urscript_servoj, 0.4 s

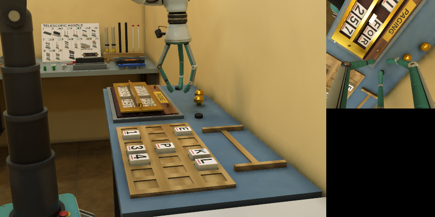R joints 42 51 -70 115 54 -85 64, 472 -224 86, 3 0 -100, 100 -4 3, 38, tips 0 -26 200, 22 13 199, -22 13 200. Torso joints 525. Base. Camera 26 -1263 360, 34 90 -29, 94 -35 0
servoj([0.7322, 0.8853, -1.2235, 2.0155, 0.9391, -1.4816, 1.1097])
rq_move(199)
set_thumb([0.000, -0.026, 0.200])
set_index([0.022, 0.013, 0.199])
set_middle([-0.022, 0.013, 0.200])
set_torso([0.525])
set_base([0.000, 0.000, 0.0000])

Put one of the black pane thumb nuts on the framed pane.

servoj([0.7810, 0.9107, -1.2656, 1.9907, 0.9795, -1.4406, 0.7073])
set_thumb([0.000, -0.025, 0.199])
set_index([0.023, 0.013, 0.200])
set_base([0.000, 0.000, -0.0001])
